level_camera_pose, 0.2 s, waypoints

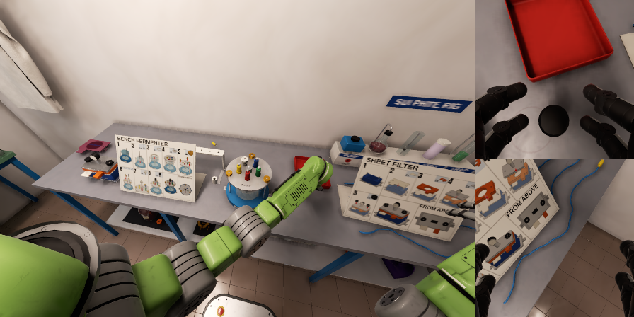R 678 452 173, 53 82 22, 39 0 -92, 126, tips 18 -74 147, 18 74 147, -18 74 147, -18 -74 147. L 334 625 478, 28 84 46, 85 0 -52, 56, tips 18 36 147, 18 -36 147, -18 -36 146, -18 36 146. Base. Camera 1571, 0 70 71, 100 0 0
R669613293553582522539500408126t500500500i500500500m500500500r500500500 L583656370528584546585500448056t500500500i500500500m500500500r500500500 B500500500

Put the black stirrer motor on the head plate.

L583662370528584547586500449056 B500500499
